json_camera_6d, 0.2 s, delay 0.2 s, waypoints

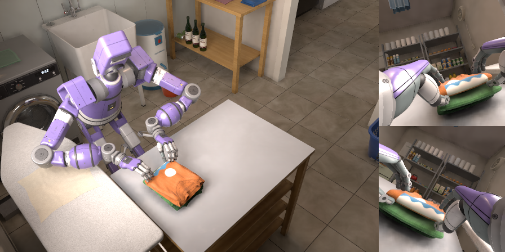R -187 231 1564, 66 73 21, 52 -23 -83, 36, tips 15 22 124, 21 73 125, 4 73 125, -12 74 122. L -103 163 1635, 22 97 -14, -52 23 82, 36, tips 16 -22 124, 21 -73 125, 4 -73 126, -12 -74 122. Base. Camera 2102, -3 -74 -67
{"right": {"position": [-0.187, 0.231, 1.564], "rotation": [0.552, -0.649, 0.524, 0.516, -0.228, -0.826], "gripper": 0.036, "thumb": [0.015, 0.022, 0.124], "index": [0.021, 0.073, 0.125], "middle": [0.004, 0.073, 0.125], "ring": [-0.012, 0.074, 0.122]}, "left": {"position": [-0.103, 0.163, 1.635], "rotation": [-0.827, 0.112, -0.550, -0.517, 0.233, 0.824], "gripper": 0.036, "thumb": [0.016, -0.022, 0.124], "index": [0.021, -0.073, 0.125], "middle": [0.004, -0.073, 0.126], "ring": [-0.012, -0.074, 0.122]}, "base": [0.000, 0.000, 0.000]}

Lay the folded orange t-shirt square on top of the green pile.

{"right": {"position": [-0.184, 0.233, 1.562], "rotation": [0.552, -0.650, 0.522, 0.515, -0.226, -0.827], "gripper": 0.039, "thumb": [0.015, 0.021, 0.124], "index": [0.021, 0.073, 0.125], "middle": [0.004, 0.073, 0.124], "ring": [-0.012, 0.073, 0.122]}, "left": {"position": [-0.101, 0.165, 1.633], "rotation": [-0.826, 0.112, -0.553, -0.521, 0.225, 0.823], "gripper": 0.039, "thumb": [0.015, -0.020, 0.125], "index": [0.021, -0.073, 0.125], "middle": [0.004, -0.073, 0.126], "ring": [-0.012, -0.073, 0.122]}, "base": [0.001, 0.000, 0.000]}
